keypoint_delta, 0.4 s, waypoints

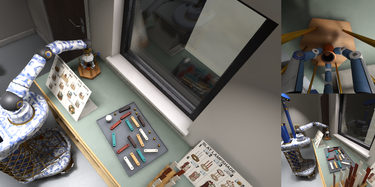R -237 1352 1112, 0 100 0, -4 0 -100, 35, tips 0 -25 146, 22 12 146, -21 13 146. Base. Camera 1423, 13 83 54, 99 -15 0

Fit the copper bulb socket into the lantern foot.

R499502501500500508500500491t500496500i504502500m496502500 B500500500
